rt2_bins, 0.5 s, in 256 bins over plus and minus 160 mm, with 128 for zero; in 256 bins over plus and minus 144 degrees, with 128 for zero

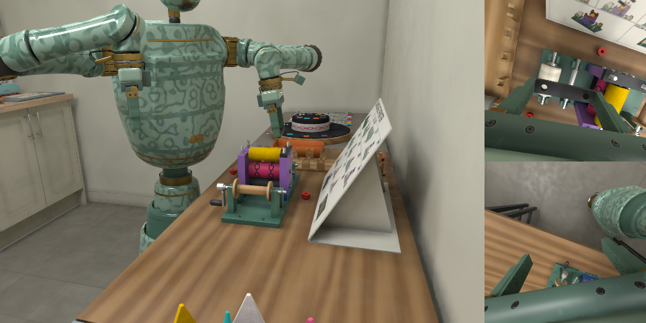R 363 -330 260, 0 0 -100, -90 43 0, 110. L 455 83 179, 14 10 -99, 55 -83 0, 89. Base. Camera 1169 -742 424, -69 65 -30, 69 72 -3

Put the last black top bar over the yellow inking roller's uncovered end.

0 128 128 128 128 128 128 0 118 41 142 128 128 125 67 128 128 128
